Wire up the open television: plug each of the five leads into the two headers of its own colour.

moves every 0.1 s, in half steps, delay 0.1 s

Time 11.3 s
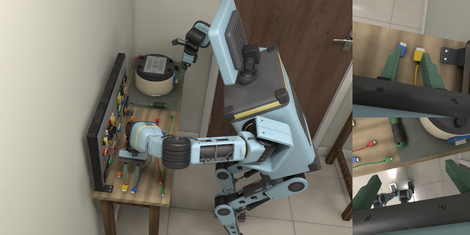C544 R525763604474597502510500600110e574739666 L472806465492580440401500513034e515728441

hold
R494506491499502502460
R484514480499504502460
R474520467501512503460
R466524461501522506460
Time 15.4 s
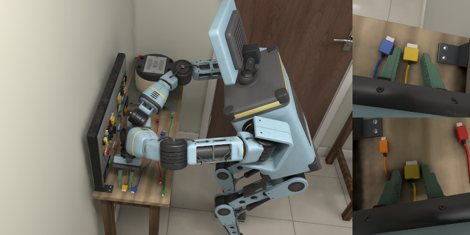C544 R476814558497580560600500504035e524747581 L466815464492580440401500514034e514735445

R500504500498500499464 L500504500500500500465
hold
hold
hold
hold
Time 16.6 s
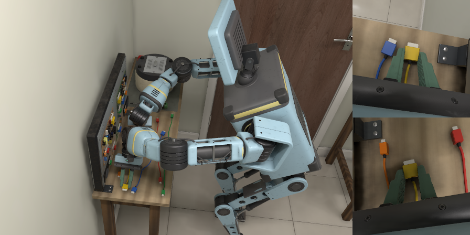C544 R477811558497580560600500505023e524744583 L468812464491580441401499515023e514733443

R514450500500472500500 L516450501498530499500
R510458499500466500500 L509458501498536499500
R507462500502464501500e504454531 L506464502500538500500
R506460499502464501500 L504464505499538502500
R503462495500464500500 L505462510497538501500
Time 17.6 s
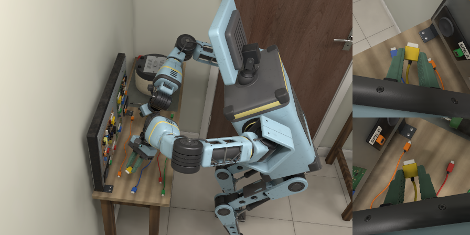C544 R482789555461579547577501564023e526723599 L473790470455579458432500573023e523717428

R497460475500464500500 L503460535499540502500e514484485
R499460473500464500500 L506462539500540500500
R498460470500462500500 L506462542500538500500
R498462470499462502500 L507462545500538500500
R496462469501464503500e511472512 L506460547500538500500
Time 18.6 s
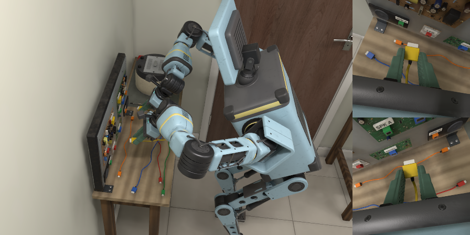C544 R481768539439578512520501598023e531710606 L475769492438578499497500600023e529712420

R466442483500482500500 L473442545500520500500
R445448493 L453448539
R445470500 L449470524
R458492502 L460492510
R478502500 L479500503
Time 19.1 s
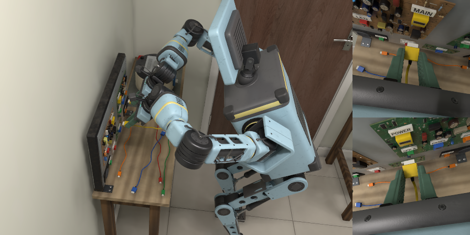C544 R470756536439579505509500600023e532708606 L466757502438578506509500600023e528708426

hold
L500500500
R502500501
hold
hold
hold
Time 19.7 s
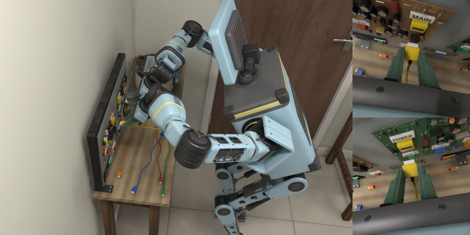C544 R468756536438579505509501600023e531709605 L465758502438578506509500600023e527708427

L494496501
R498500499 L489494502
R490496501 L482492505501500498500
R482494502 L480492506e497490515
R479494503e502496494 L481494504e497492512
R482496502 L484496502
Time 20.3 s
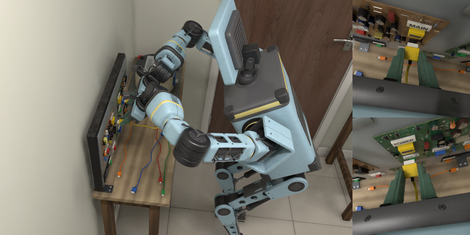C544 R466756536438579505509501600023e531709605 L461756503438578506509500600023e526707429

R484496502 L487500501
R487500501 L489500502
R487500501 L487500501500500500500
R486500500 L484500502
R482500502 L480500501
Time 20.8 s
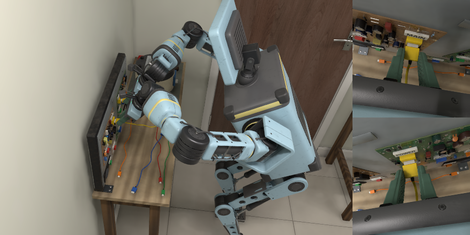C544 R463755537439579505509500600023e531709603 L458756503439579506509500600023e525708431

R479500503 L478500500
L480500501
hold
hold
hold
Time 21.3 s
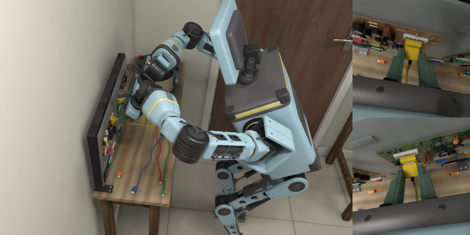C544 R462755537440580505509500600023e530710603 L457756503440580506509500600023e525708432

R475500503 L477500502
R467500503 L470500502
R470500502 L468502501
R472500503 L472502503
R484500502 L483502501
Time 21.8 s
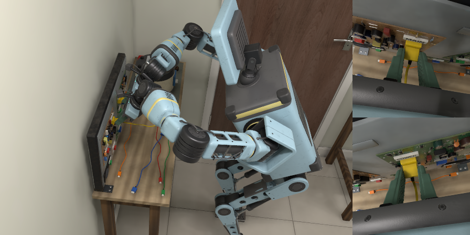C544 R461755537441580506509500600023e530710602 L457756503441580505510500600023e524708433

R496500500 L494502501
R500500500 L500500500
R503500499 L503500499
R503500499
hold
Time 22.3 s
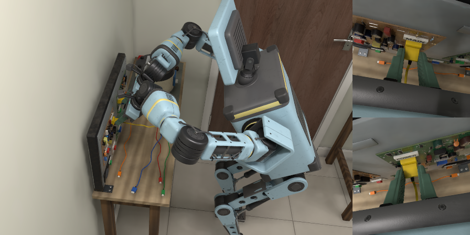C544 R461755537439579505509501600023e530710603 L457756503439579506509500600023e525708431

hold
L503500499
R503500499500500500511 L503500499500500500511
hold
hold
hold
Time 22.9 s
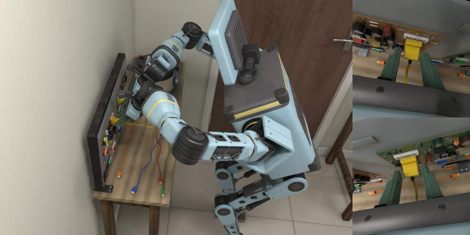C544 R462755537438579505509500600034e530710603 L457756503438579506510500600034e525708431

R502498501 L500498500
R509490501 L508490498
R521478504e510478507 L520478494
R545466512498504499500 L543466485500496500500e517490478
R567462522498508499500 L563462476500492500500e519498467
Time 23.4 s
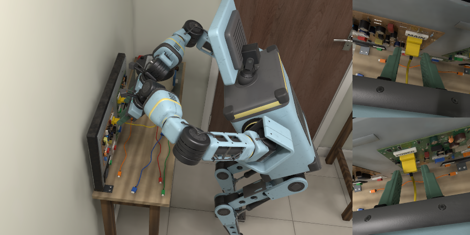C544 R465752538438579505509501600034e531708604 L460753502438579506509500600034e526707430

R584474533498518499500 L578474467501482498500e518504464
R589492543496528500496 L584492462503472499496e514508471
R590506549496534500500e516494539 L585506460503464499500
R589516550496536500500e506512535 L583516461504462498500
R581534552494536498500 L574534462504460498500
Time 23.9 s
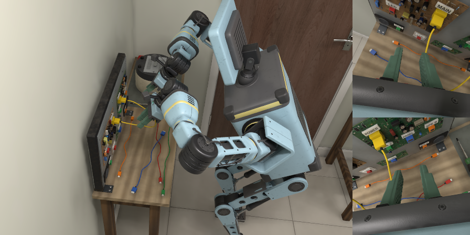C544 R488748548440578516530504595030e537701614 L482749493438579494487497599030e531707422

R567552551496538500500 L562552464504460500500
R542574546496538500500 L539574468504460500500
R516588539494538501500e487524499 L514588475503462499500
R494594532494536501500e483526489 L492592483503462499500
R482592524496536502500 L480592490504462500500
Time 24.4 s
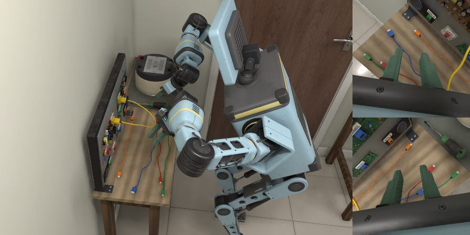C544 R499765560447579531560510579030e536706619 L492766485443579476453493588030e529711422

R475592520496536502500 L473592490503462502500
R470588521496536502500 L466588490503462502500
R461584523498536503500e478552479 L460584491503464502500e471542534
R454580523498536503500e480548475 L453580491503464502500
R444572521497534505500e481556478 L443574492505464503500
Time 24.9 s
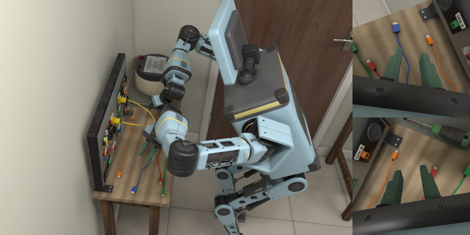C544 R491789566457579545583514555030e530719614 L484790482453579460426490566030e520723430

R436566518497532505500e484566477 L436566496504466505500
R430556509498524503500e485558469 L431554508502474504500
R428548501499514502500e487544461 L433548516502484501500
R443532496499506502500 L447532516
R463520498 L466520509
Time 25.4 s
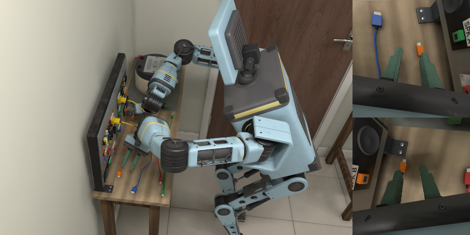C544 R473804569467579552593517534030e525734605 L466806483463579452412486546030e514734442

R482506498 L483506504
L494502501
hold
L500500500500500500500
R499502502 L500500500
R492508505 L494508501
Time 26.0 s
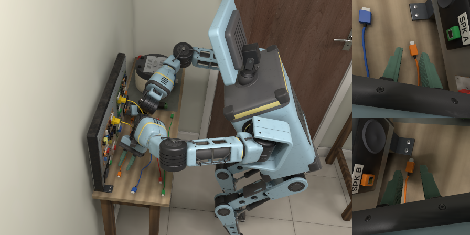C544 R470806568466579551592517534030e525736603 L463807484462579452413486546030e513736445

R488516507 L486516503500502500500
R485524509 L481524500500504500500
R486530510 L483528496
R491528511 L488528492
R493522507 L493522493
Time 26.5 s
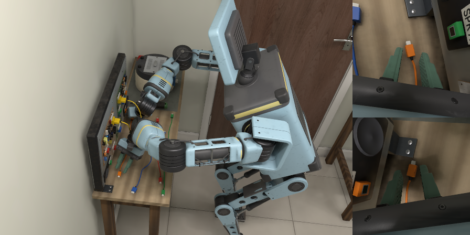C544 R467812570466579551592517534030e524740602 L460813484461579453413486548030e513739446

R497512505 L496512495
R499504502
hold
R499502502500500500470
hold
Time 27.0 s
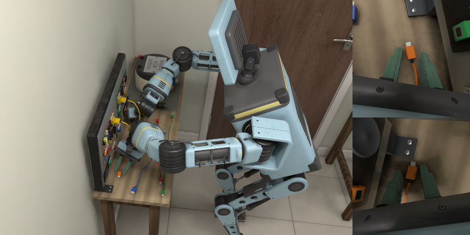C544 R466814571466579551592517534027e524742602 L459815483461579453413486548030e513741446

hold
hold
L500502500500500500470
hold
hold
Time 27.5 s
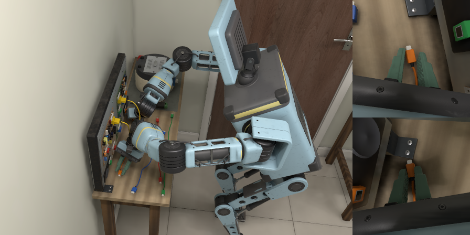C544 R466814571466579551592518534013e524742602 L459815483461579453413486548015e513741446

hold
hold
hold
R509492501 L508490498
R519478500500498500500 L518478498
R535456501501494498500e506460528 L533458500500506500500
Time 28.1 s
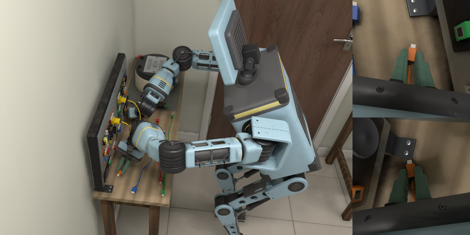C544 R467813571466579551592517534013e525741603 L460814483461579453413486548013e513740446

R548444503501486498500e509446537 L547444504498514499500
R553440510502476497500e515446550 L552438515497524498500
R549444520503468495500 L549442527497534498500
R545448529503464495500 L545452541495538497500
R542450534503464495500 L541458555495536497500
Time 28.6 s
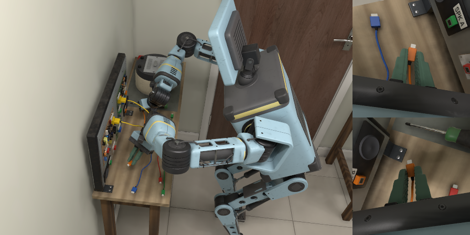C544 R479798574458579545584515553013e528729615 L472799487453579460425488565013e515731439

R538454537505464496500 L539466573498536496500
R531456537505464496500 L536474585498538496500
R530456531505464496500e546462561 L532484597497538498500e488482559
R530454524505464496500 L531488606496538500500e488484573
R530452517505466496500 L532492609496536500500
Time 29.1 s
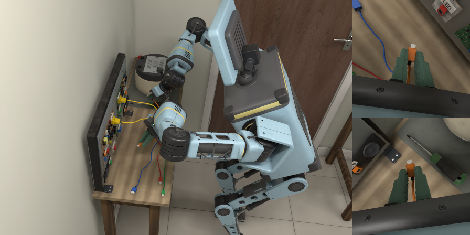C544 R489786583447579532562509578013e539719634 L482792509444579476452492587013e514725447

R526452512505466496500 L529496609497534498500
R520450510504468498500 L523496612497534498500
R516452513506468499500 L519498615496534500500
R505456515506468499500 L509500615496534500500
R492462516504468500500 L497502612497534501500
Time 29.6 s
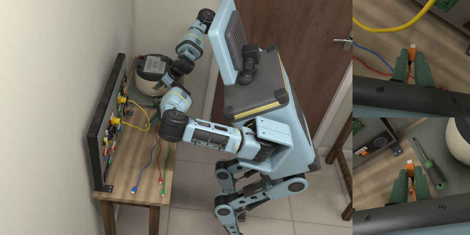C544 R495773587442579518535504594013e552713646 L489791539439579491481497598013e513724469

R469470515504468500500e529518533 L471508603497534501500
R446480513506468499500 L449514591497534501500
R428496508503476499500 L429518566500524500500
R423504501502488501500 L423522541500514500500
R439508499502496501500 L436518518
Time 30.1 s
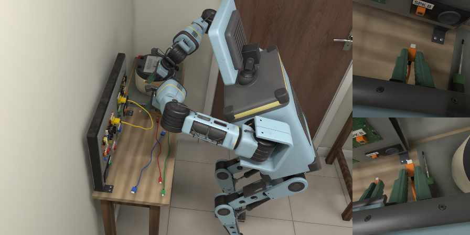C544 R483768590439579506510501600013e557716652 L477794562439579505508500600013e514729485

R460506500 L456512505
R481504500 L478504500
hold
R500500500
hold
hold
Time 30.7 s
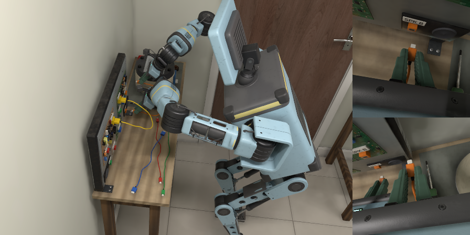C544 R475769589439579506509500600013e553718649 L470796564439579506509500600013e515732488

hold
L488498497
L478496493
L474496493501500498500
L476496496
L481498500
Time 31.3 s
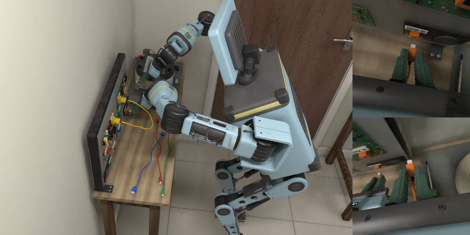C544 R475769589439579506509500600013e553718649 L466796563439579505509500600013e514733487

L487500501
L486500503
L480500501
L473500501
L463500502
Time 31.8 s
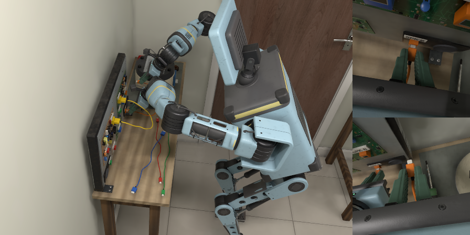C544 R475769589439579506509500600013e553718649 L463795563440580505509500600013e515733488

L463502502
hold
L483500501
L493500500
L498500499
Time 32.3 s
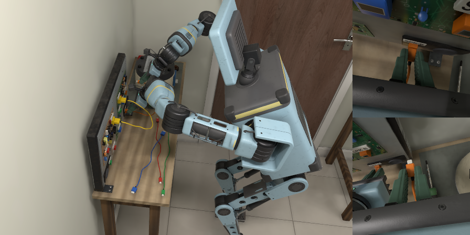C544 R476769589439579506509500600013e553718649 L462795563441581505509500600013e515734489

L503500499
hold
hold
L503500499500500500511
hold
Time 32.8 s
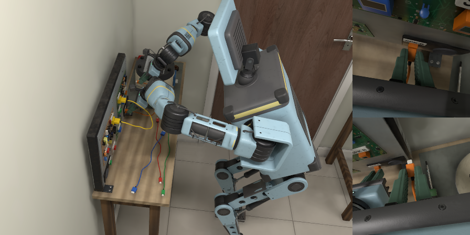C544 R475769590439579506509500600013e553718649 L462795563439579506509500600013e515734488

hold
hold
L500498500
L506490499
L516480494
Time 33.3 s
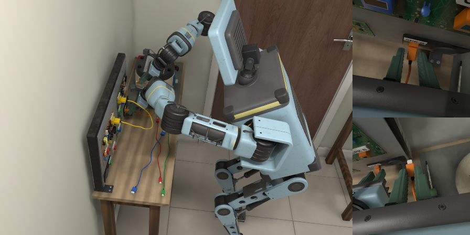C544 R475769589439579506509500600013e553718649 L462795563439579506509500600024e515733488

L531464485
L545450474
L555444459
L564450446
L564458434498496499500
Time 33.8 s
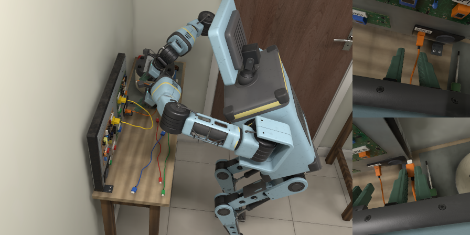C544 R475769590439579505509500600013e553718649 L473784556439579506509499600024e514725480

R499500497 L564466427498490499500e505456444
R499502487 L563470424498484499500
R495504471e483488479 L563470421499480497500
R492506450 L564470420499478497500
R489506436 L563470421498478499500
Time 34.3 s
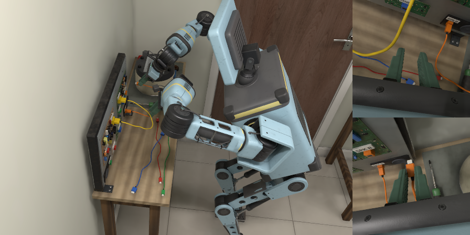C544 R474770585439579506509500600013e551717647 L490774537439580499497500600024e515714464

R488508430 L556472432498480499500
R488508430 L546476444500482500500
R491506444e470492454 L533484457500488500500
R494506461 L520490473
R496502481 L510496488
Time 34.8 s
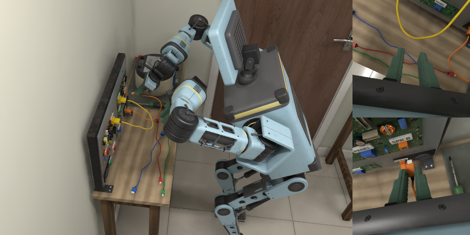C544 R472772569439579506509500600013e541715634 L503768521440579490483499599024e518708454

R499502494
hold
hold
R491496506
R481494511
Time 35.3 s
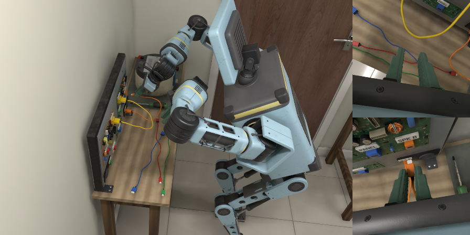C544 R471772567439579506509500600013e539715632 L503768521440580490483500599024e518708453

R476496511 L500500500
R478498508
R483498504500500500500
R487498501
R486498500
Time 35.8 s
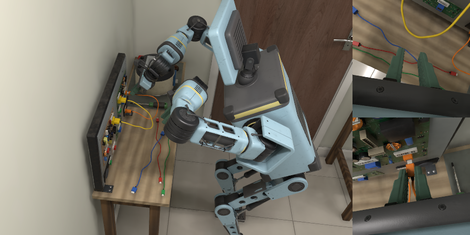C544 R466771569439579506509500600013e539716632 L503768520440580490483500599024e518708453

R479500503500500500500
R471500505
R465500506
R471500505
R475502505
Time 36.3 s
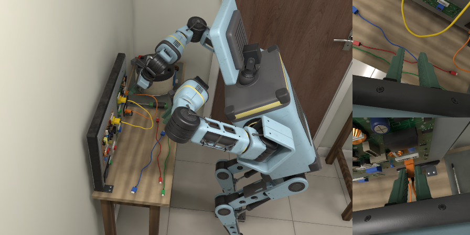C544 R464771569442581505509500600013e538717630 L504768521440579490483500599024e518708453

R483502504
R494502501
R499502502e506494506
R502502501
R503502499
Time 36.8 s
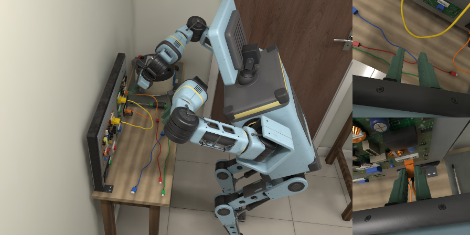C544 R464771569440580505509500600013e538716631 L503768520440580490483500599024e518708453

hold
hold
R497502501
R492502502
R482502502
R471502505
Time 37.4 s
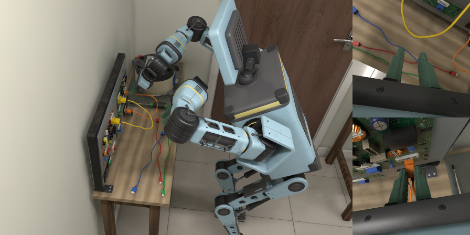C544 R464771569439579505509500600013e538716631 L504768520440579490483500599024e518708453

R469502504
R471502505
R483502504
R496502502
R502502501
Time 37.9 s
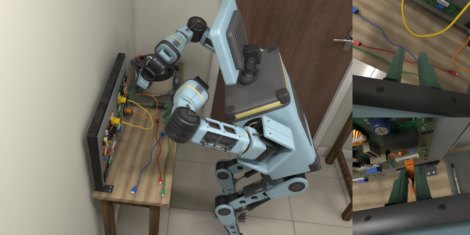C544 R464771569442581506509499600013e538716630 L504768520440579490483500599024e518708453

R503502499
R503502499
hold
hold
R503502499500500500511
